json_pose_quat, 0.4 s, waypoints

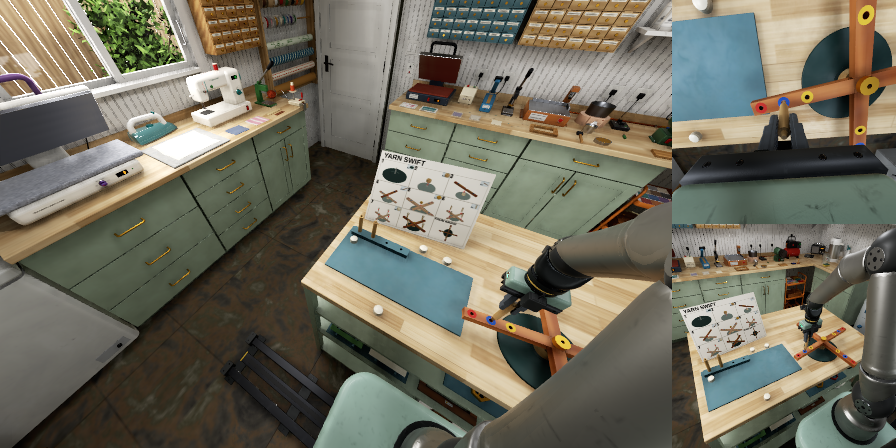R 428 -76 165, 0 0 -100, -3 -100 0, 15. Base. Camera 2 190 727, 59 34 -73, 50 -87 0
{"arm": {"position": [0.428, -0.076, 0.165], "rotation": [0.001, -1.000, 0.015, 0.000], "gripper": 0.015}, "base": [0.000, 0.000, 0.000]}

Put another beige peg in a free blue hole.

{"arm": {"position": [0.428, -0.076, 0.154], "gripper": 0.000}}
